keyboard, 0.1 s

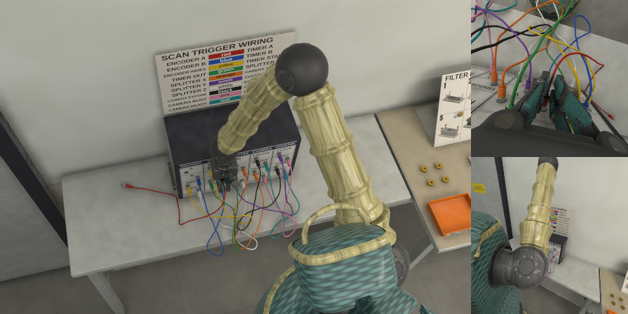R 9 1567 784, 0 100 0, -98 0 -21, 11. Base. Camera 1729, 3 87 49, 100 -3 0

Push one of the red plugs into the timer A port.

> x11
